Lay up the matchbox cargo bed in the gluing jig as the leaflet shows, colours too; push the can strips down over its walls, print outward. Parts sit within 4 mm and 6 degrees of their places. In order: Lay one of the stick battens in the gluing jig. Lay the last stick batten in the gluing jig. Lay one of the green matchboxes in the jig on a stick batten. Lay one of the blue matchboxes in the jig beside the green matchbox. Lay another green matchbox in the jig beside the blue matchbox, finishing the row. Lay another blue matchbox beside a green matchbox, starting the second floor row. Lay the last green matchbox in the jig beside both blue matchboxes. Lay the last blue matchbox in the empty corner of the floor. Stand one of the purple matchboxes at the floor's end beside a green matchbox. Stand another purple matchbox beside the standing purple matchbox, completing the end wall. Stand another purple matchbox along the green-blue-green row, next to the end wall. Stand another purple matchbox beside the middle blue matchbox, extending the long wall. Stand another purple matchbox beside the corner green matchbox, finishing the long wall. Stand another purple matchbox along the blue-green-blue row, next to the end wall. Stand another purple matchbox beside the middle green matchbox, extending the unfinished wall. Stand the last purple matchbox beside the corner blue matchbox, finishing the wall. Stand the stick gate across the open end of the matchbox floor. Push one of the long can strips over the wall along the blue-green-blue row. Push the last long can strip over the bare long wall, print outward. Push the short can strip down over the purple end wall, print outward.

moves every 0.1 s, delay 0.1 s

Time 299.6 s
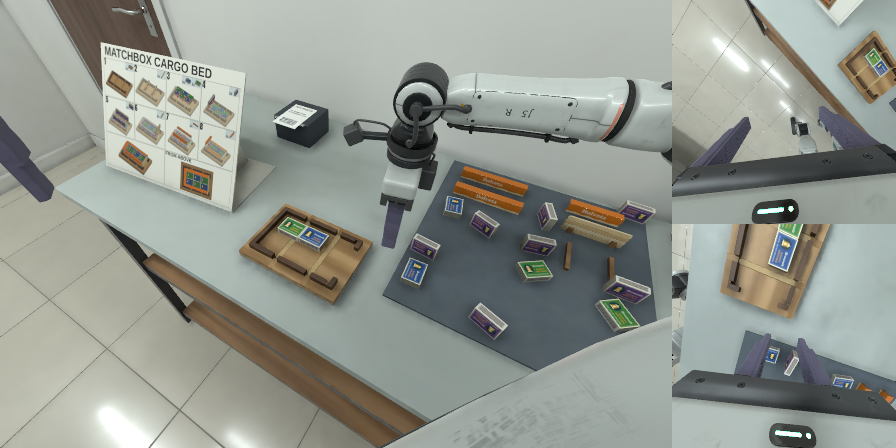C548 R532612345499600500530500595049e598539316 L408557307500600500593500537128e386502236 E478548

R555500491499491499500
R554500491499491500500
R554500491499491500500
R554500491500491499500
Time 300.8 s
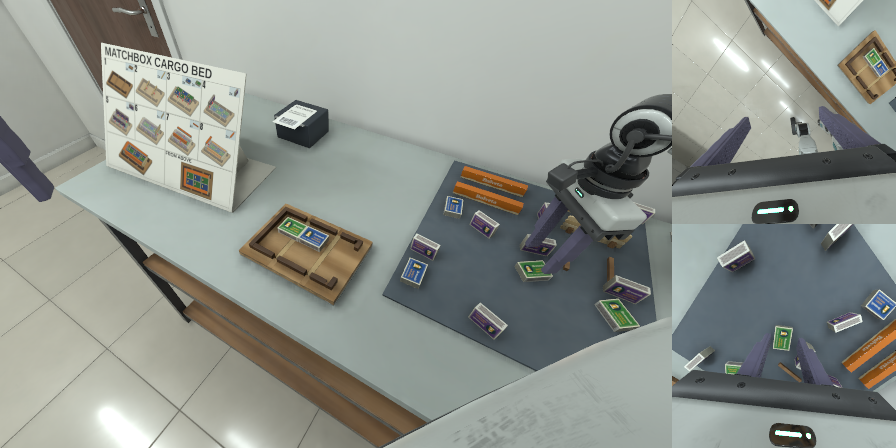C548 R598618334500600500493500600049e634534271 L408556307500600500593500537128e386502236 E478548

R502516500
R499507500
hold
hold
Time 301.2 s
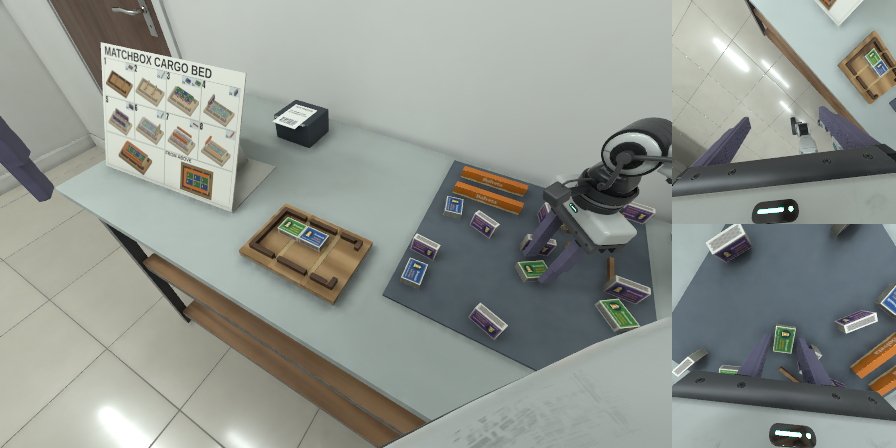C548 R599623334500600500493500600049e634534272 L408556307500600500593500537128e386502236 E478548

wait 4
R500503500
R500507500500499500500
R500508500
R500507500
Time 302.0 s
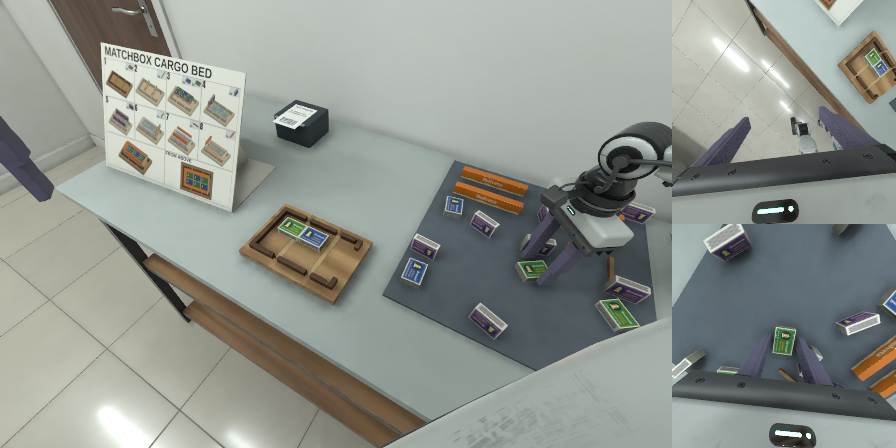C548 R599625334500600500492500600049e634534272 L408556307500600500593500537128e386502236 E478548

hold
hold
R500500500500500500485
hold
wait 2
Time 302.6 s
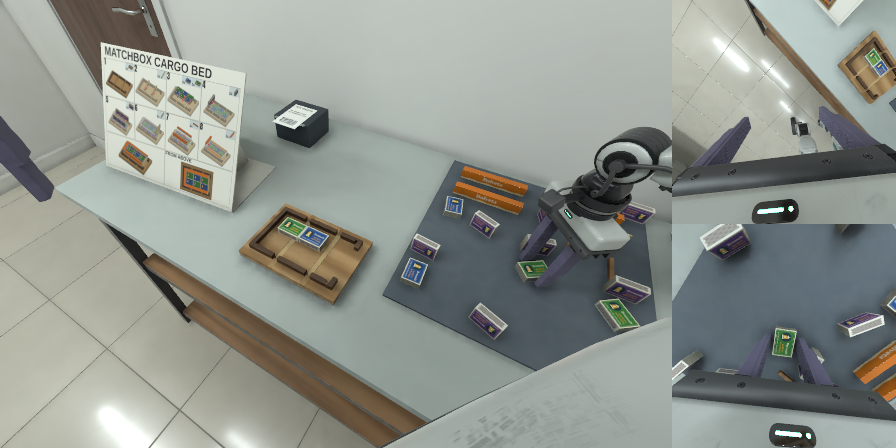C548 R599627334500600500492500600049e634534273 L408556307500600500593500537128e386502236 E478548

hold
hold
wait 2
R500491500
R500481500
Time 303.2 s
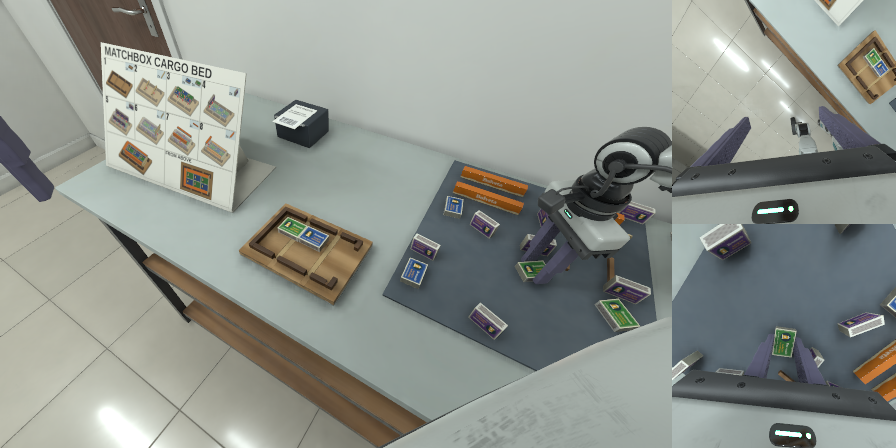C548 R599627334500600500492500600036e634534273 L408556307500600500593500537128e386502236 E478548

R499471500
R494466501e502502496
R480472502500503500500
R465481504500507500500
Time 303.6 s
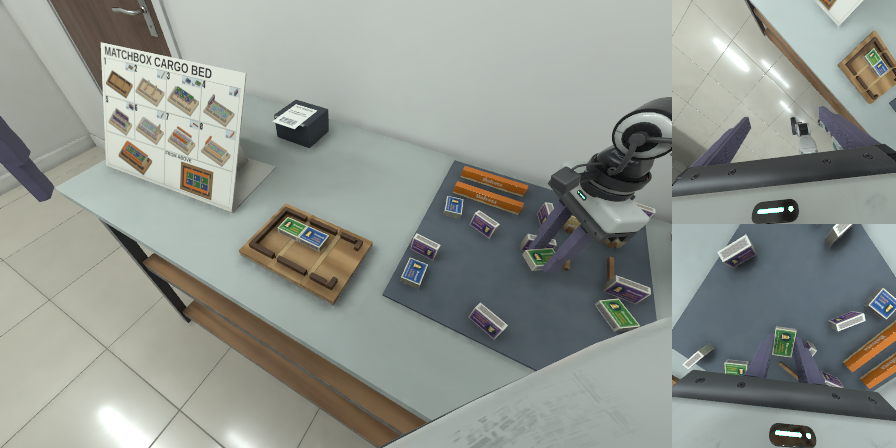C548 R598617334500600500492500600036e635534270 L408556307500600500593500537128e386502236 E478548

R455491505499509500500
R451498505499509500500
R450501505500509500500
R449500506500509500500e480503537
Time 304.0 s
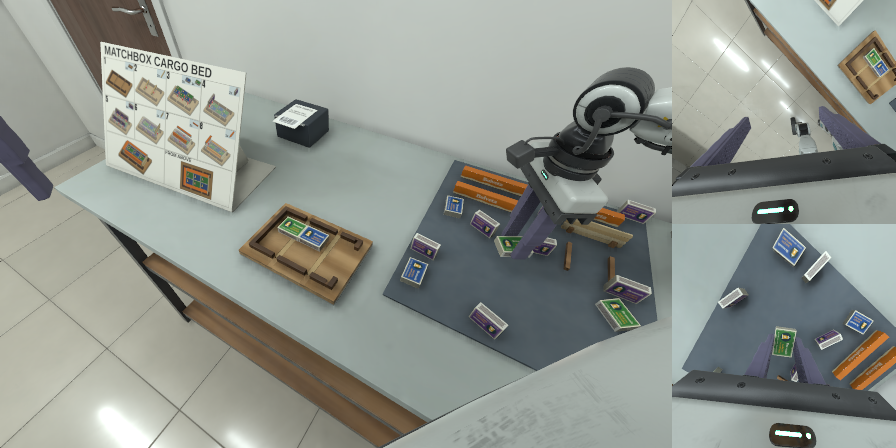C548 R580610336500600500504500600036e630535282 L408556307500600500593500537128e386502236 E478548

R449500506500510500500e476501538
R449500506500510501500e473501537
R449501505500510501500
R450500505501510500500
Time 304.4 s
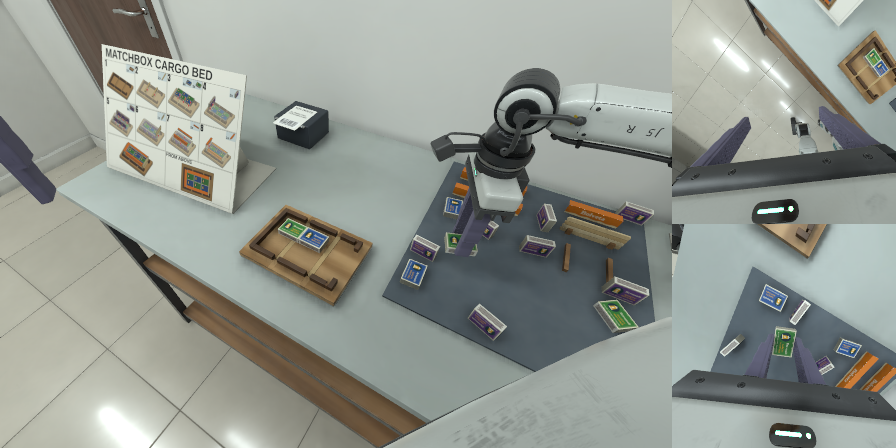C548 R557611339500600500519500598036e620538299 L408557307500600500593500537128e385502236 E478548

R450500505501510500500
R449500506500509501500
R449500506500509501500
R450500505500510501500e457499524
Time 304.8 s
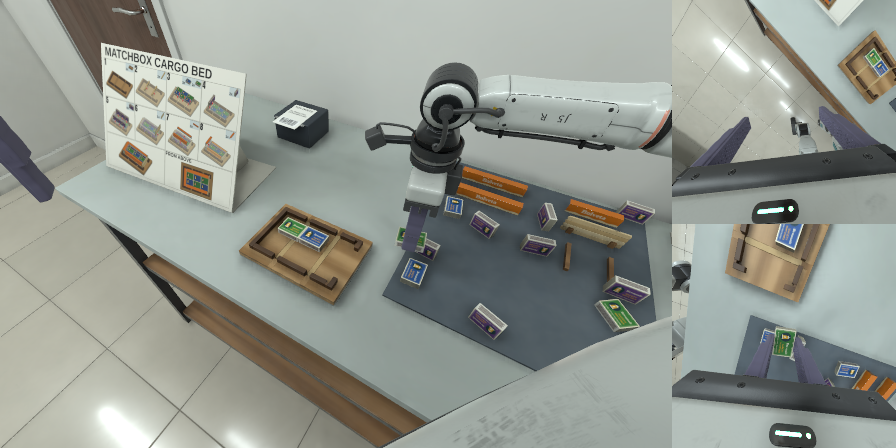C548 R537610341501600500532500595036e603539313 L408557307500600500593500537128e386502236 E478548

R450500505500510500500e455500521
R451501506501509500500e456502517
R458509505501507501500
R468516504501505501500
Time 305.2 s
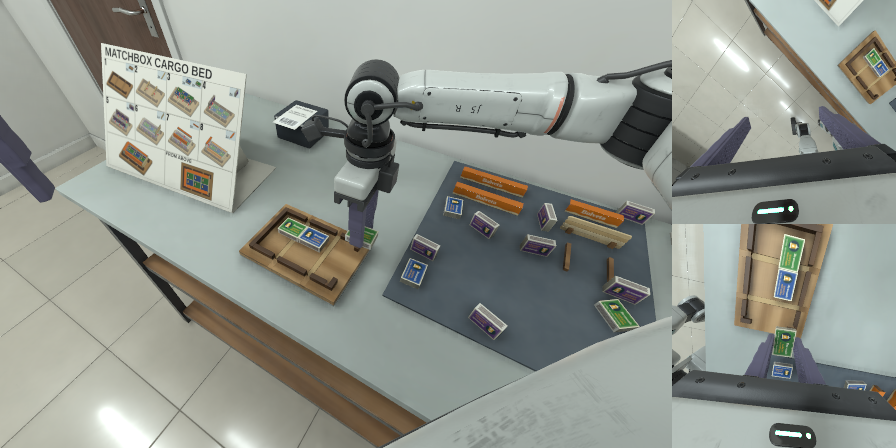C548 R512611344501600500547500588036e583540323 L408557307500600500593500537128e386502236 E478548

R483519502
R494517501
R499510500
R500503500500500501500
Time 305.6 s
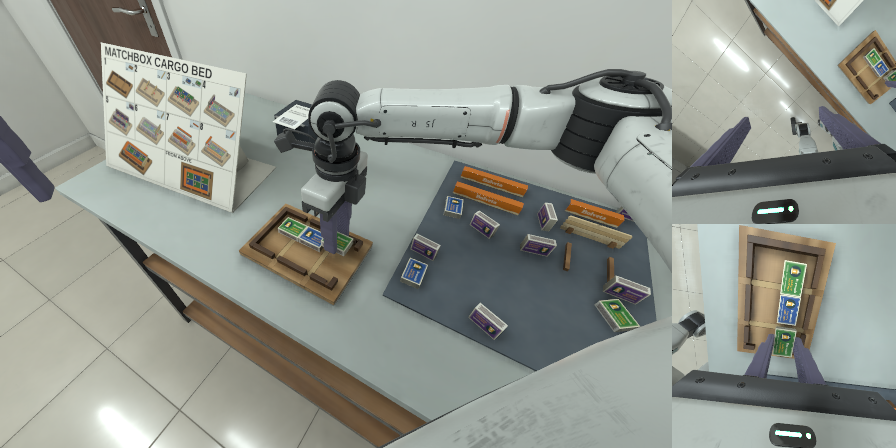C548 R503618345501600500551500586036e575543325 L408557307500600500593500537128e386502236 E478548

hold
hold
hold
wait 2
R500502500
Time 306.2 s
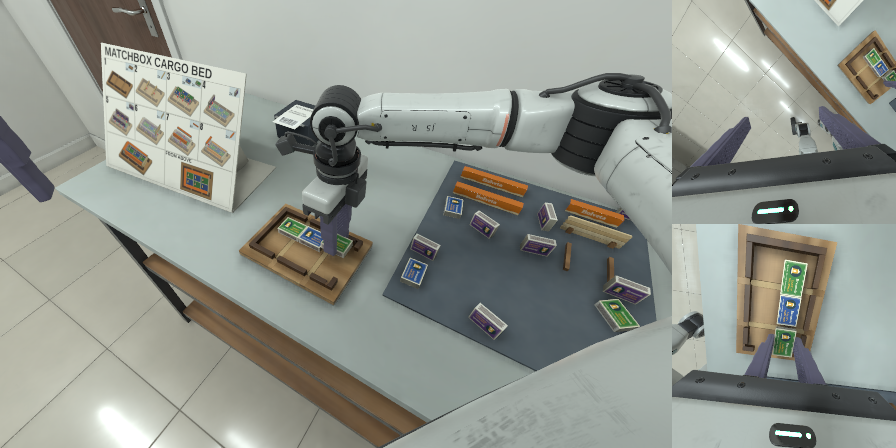C548 R503619345500600500551500586036e575544325 L408557307500600500593500537128e386502236 E478548

R500504500
R500507500
R499507500
R499505500
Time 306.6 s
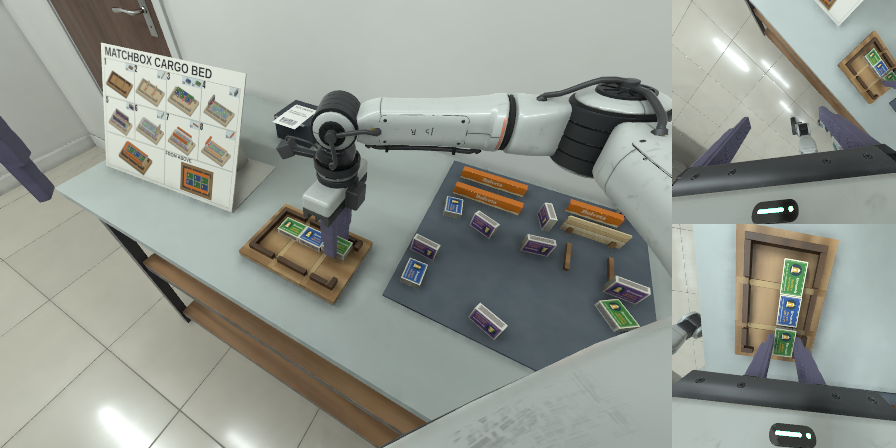C548 R503621345500600500551500586036e575545325 L408557307500600500593500537128e386502236 E478548

R499504500
R498503501
R498503501
R499503500
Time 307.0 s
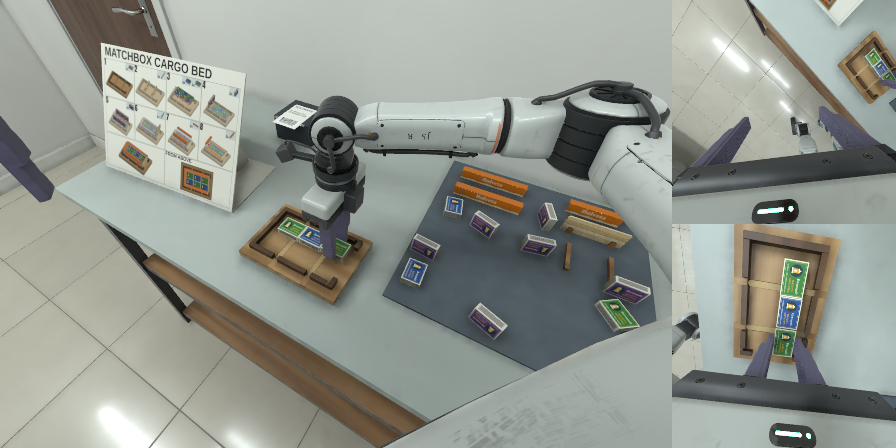C548 R502622345500600500551500586036e574545325 L408557307500600500593500537128e386502236 E478548

R500504500
hold
hold
R500501500500500500505
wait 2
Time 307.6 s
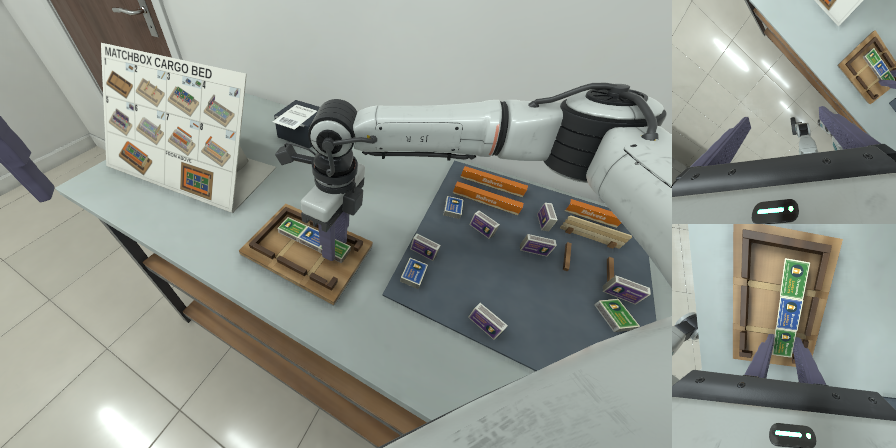C548 R502623345500600500551500586036e574546325 L408557307500600500593500537128e386502236 E478548

hold
R500499500
R500491500
R502482500
